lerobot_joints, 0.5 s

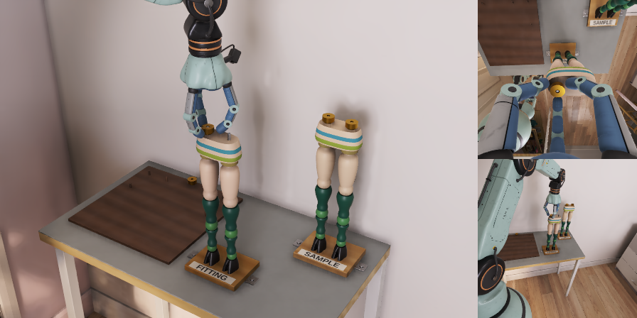R joints 34 28 79 4 68 78, 463 -304 1078, 0 1 -100, -40 -92 -1, 32, tips 0 -24 147, 21 12 146, -21 13 147. Torso joints 291. Camera -302 -1070 1620, 65 58 -50, 66 -75 -1
{"j1.pos": 33.7, "j2.pos": 27.9, "j3.pos": 79.2, "j4.pos": 4.4, "j5.pos": 67.6, "j6.pos": 78.3, "grip.pos": 22, "thumb_x.pos": 0.0, "thumb_y.pos": -23.8, "thumb_z.pos": 146.8, "index_x.pos": 20.5, "index_y.pos": 11.8, "index_z.pos": 146.5, "middle_x.pos": -20.6, "middle_y.pos": 12.5, "middle_z.pos": 146.6, "t1.pos": 290.7}

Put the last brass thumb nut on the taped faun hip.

{"j1.pos": 32.0, "j2.pos": 26.2, "j3.pos": 79.0, "j4.pos": 4.1, "j5.pos": 68.8, "j6.pos": 74.4, "grip.pos": 23, "thumb_x.pos": 0.0, "thumb_y.pos": -24.1, "thumb_z.pos": 146.8, "index_x.pos": 20.9, "index_y.pos": 11.3, "index_z.pos": 146.5, "middle_x.pos": -21.2, "middle_y.pos": 12.8, "middle_z.pos": 146.7, "t1.pos": 290.7}
